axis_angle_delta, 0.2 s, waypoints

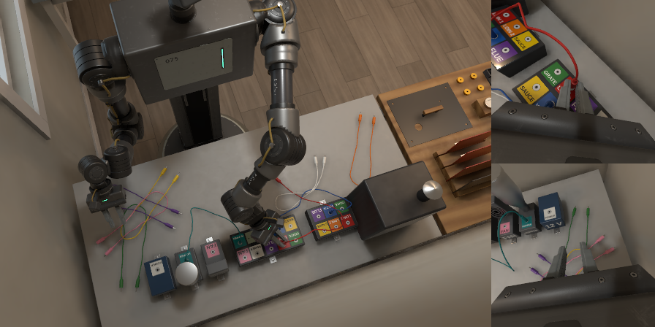R 410 -380 162, 65 0 -76, 0 -100 0, 26. L 630 123 77, 56 44 -70, 62 -79 0, 11. Base. Camera 779 -93 1489, -31 12 -94, 32 95 2

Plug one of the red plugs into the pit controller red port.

right position: 0.0 0.0 0.0
left position: 0.0 0.0 -0.9; rotation: -0.87 0.49 0.02 0.5; gripper: 0.0
base: 0.0 0.0 0.0
